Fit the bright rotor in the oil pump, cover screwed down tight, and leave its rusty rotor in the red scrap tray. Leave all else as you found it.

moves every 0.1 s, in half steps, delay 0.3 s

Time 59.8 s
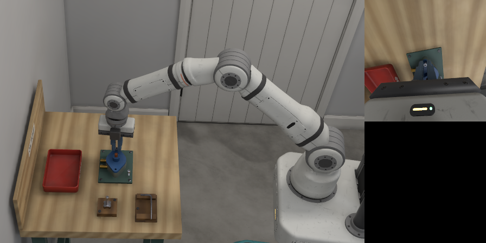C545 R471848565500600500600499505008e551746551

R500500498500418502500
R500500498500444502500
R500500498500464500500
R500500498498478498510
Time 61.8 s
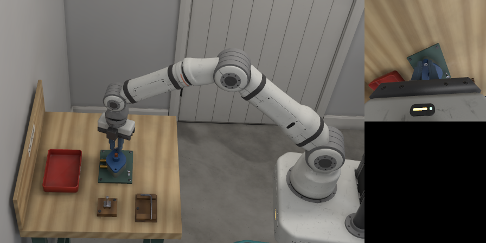C545 R471848565500600500593500462015e551745551

R502500500500610500500
R502500500500610500500
R500500500500608500500
R500498500502608500500
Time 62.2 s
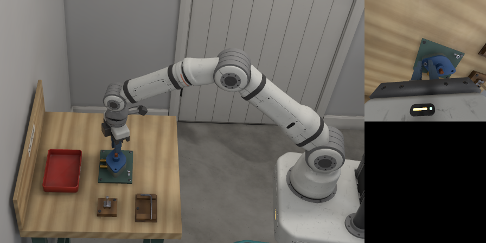C545 R471848565500600500537500407015e551745551

R500498500502610500500
R500500498500610500500
R500500500500610500500
R500500500500610500500
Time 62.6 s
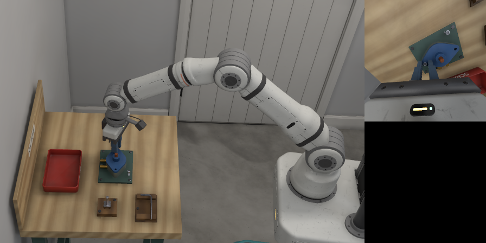C545 R471848565500600500459500409015e552745551

R500498500500610500500
R502500500500608500500
R502500500500608500500
R500500500502610500500
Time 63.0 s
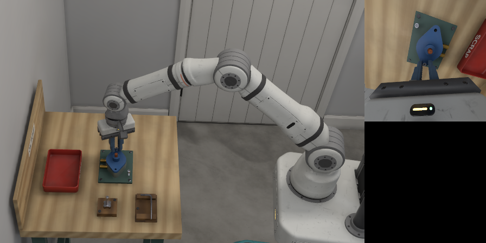C545 R471848565500600500405500467015e551746551

R500498500502610500500
R500500500500602502500
R500500500500564502500
R500498500500524500500
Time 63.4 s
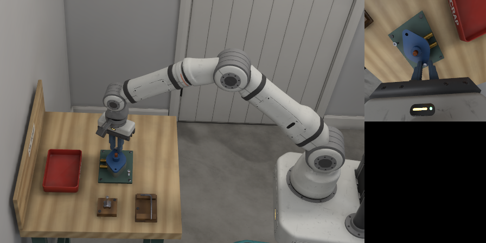C545 R471848565501600500411500545015e551746551

hold
R500500500500500500485
hold
hold
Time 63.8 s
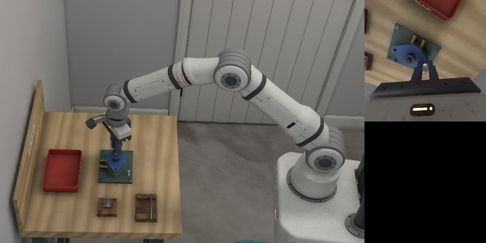C545 R471848565500600500443500582015e552745551

hold
hold
hold
R500500500500458500500
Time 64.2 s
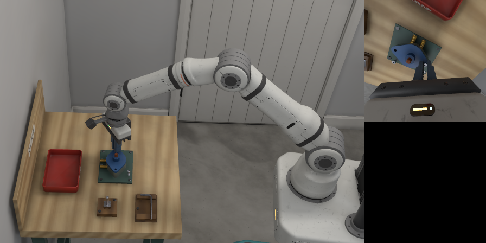C545 R471848565500600500443500582009e551746551

R500500500500414500500
R500500502500396500500
R500500502500396500500
R500500502500396500500
R500500502500396500500
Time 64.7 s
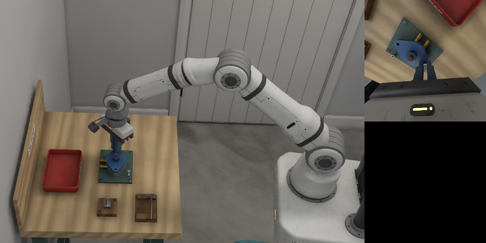C545 R471848565500600500421500561008e551746551

R498500502500396500500
R498500502500394500500
R498500502500394500500
R496500502500396500500
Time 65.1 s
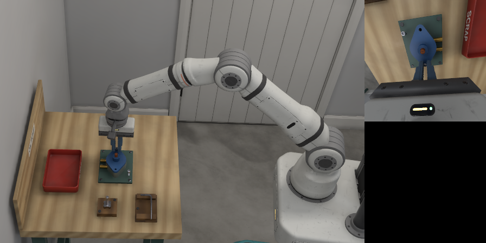C545 R471848564500600500402500480008e552745551

R496500502500396500500
R496500502498396502500
R496500500498396502500
R496500500500394502500
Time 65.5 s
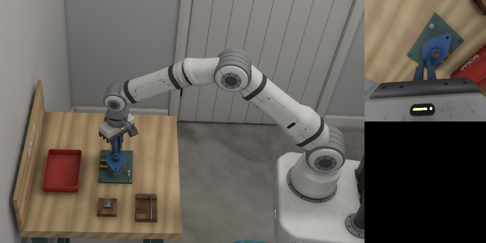C545 R471848565501600500436501423008e552745551

R496500500500394502500
R496500500500396500500
R496500498500396500500
R496500498498396502500
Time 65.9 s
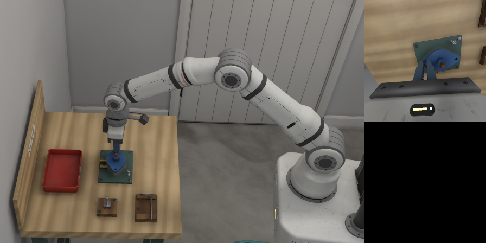C545 R472848565501600500508500400008e552745551

R496500498498394502500
R496500498498394502500
R496500498500396500500
R498500496500396500500
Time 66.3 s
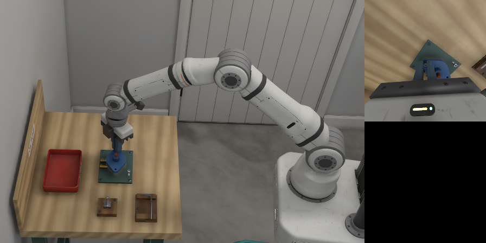C545 R471848565501600500575500434008e552745551

R498500496498396500500
R498500496498396500500
R498500496498394500500
R498500496498398500500
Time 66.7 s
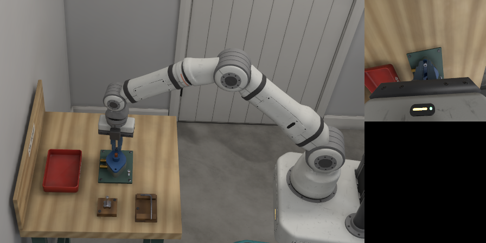C545 R471848565500600501599499515008e551745551

R500500496498420500500
R500500498498444502500
R500500498498464500500
R500500498500478500510
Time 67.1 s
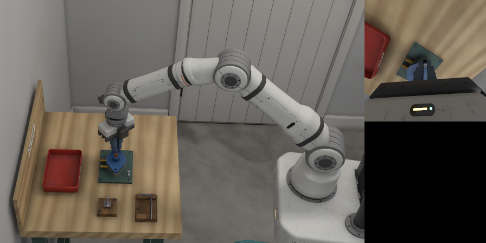C545 R471848565501600500569499573008e551746551

R500500498500490500507
hold
hold
R500498500500508500500
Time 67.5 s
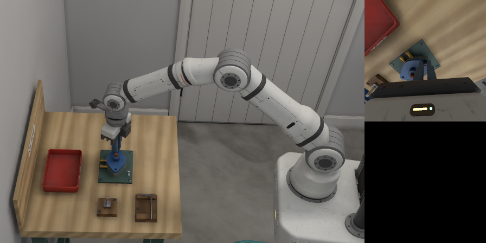C545 R471848565500600500543500590009e551745551

R500498500500544500500
R500500500500584500500
R502500500500606500500
R502500500502610500500
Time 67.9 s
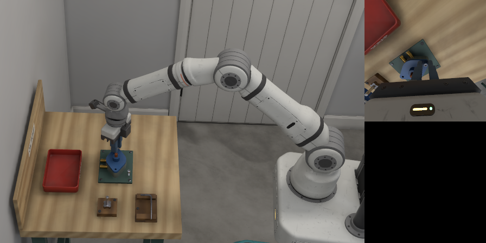C545 R471848565500600500544500590015e551745551

R500498500502610500500
R500500500500610500500
R500500500500610500500
R500500500500608500500
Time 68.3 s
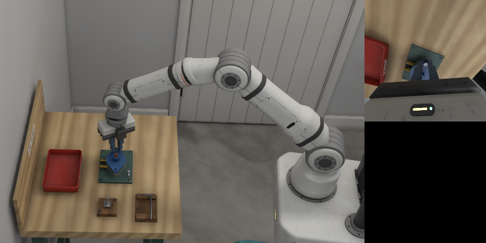C545 R471848565500600500592500540015e552745551

R500498500502608500500
R500500500502610500500
R500500500500610500500
R502500500500610500500
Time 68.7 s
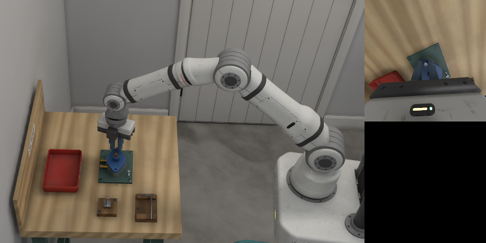C545 R471848565500600500593500462015e551746551

R502498500500610500500
R500498500500608500500
R500500500500608500500
R500500500502610500500
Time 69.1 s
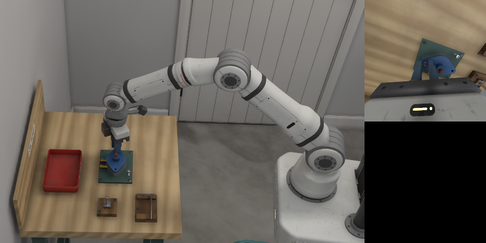C545 R471848565500600500536500407015e551746551

R500500500502610500500
R500498500500610500500
R500500500500610500500
R500500500500610500500
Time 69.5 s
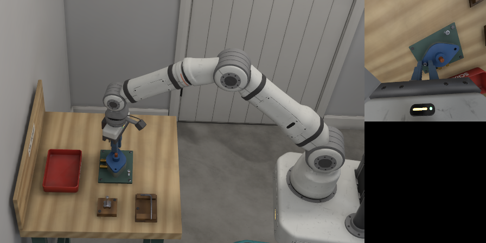C545 R471848565500600500449500414015e551746551

R502500498502608500500
R502500500502608500500
R500498500500610502500
R500500500500610502500
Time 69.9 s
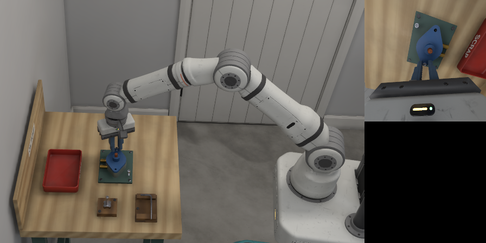C545 R471848565501600500405500467015e551746551

R500500500500610500500
R500500500500602500500
R500498500500564500500
R502498500500524500500
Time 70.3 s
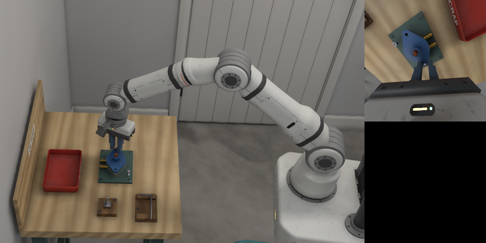C545 R471848565500600500411500545015e552745551

hold
R500500500502500500485
hold
hold
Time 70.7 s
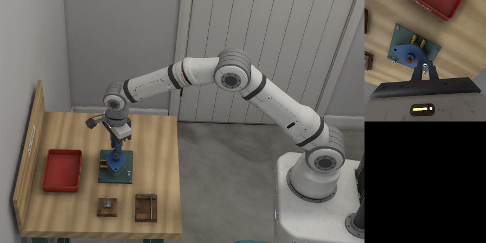C545 R471848565500600500443500582015e552745551

hold
hold
hold
hold
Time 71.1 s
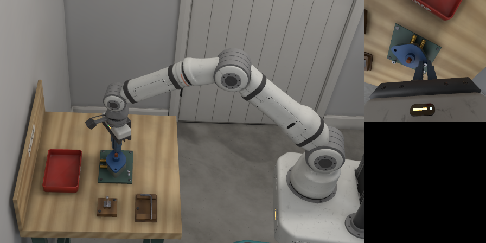C545 R471848565500600500443500582009e552745551

hold
R500500500498458500500
R500500500498414500500
R500500500500398500500
R500500500500398500500
R500500502500396500500
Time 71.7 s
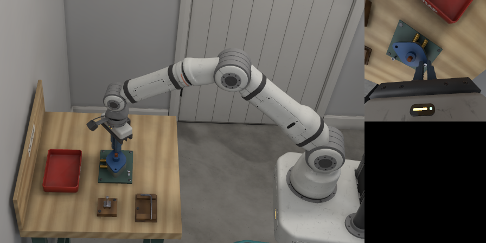C545 R471848565500600500427500569008e552745551

R498500502500396500500
R498500502500396500500
R498500502500396500500
R498500502500398500500
